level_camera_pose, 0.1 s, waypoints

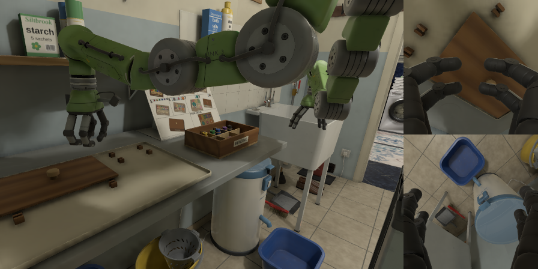R 518 269 1049, 0 100 0, -100 0 -7, 126, tips 18 -74 147, 18 74 147, -18 74 147, -18 -74 147. L -296 231 587, 1 100 -2, -5 -2 -100, 26, tips 18 23 130, 18 -19 130, -18 -19 130, -18 19 130. Base. Camera 331, 1 31 95, 100 -5 0
R630567512500600500400500493126t500500500i500500500m500500500r500500500 L426558397501600498495498400026t500500500i500500500m500500500r500500500 B500500500

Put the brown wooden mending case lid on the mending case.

R630567512500600500400500492126 L414559390500600499495499400028i500497501m500497501r500503501
